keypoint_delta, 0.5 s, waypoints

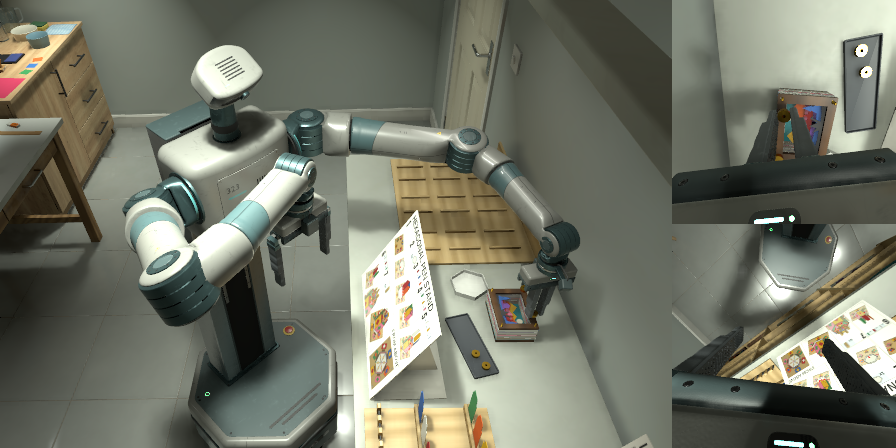R -98 891 861, 0 100 0, 71 0 71, 128. L 497 1129 904, 0 100 0, -98 0 -21, 20. Base. Camera 1227, -2 67 75, 100 3 0

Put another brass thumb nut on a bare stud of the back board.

R500500500500500500500500500 L501500490505501502496501500 B500500500
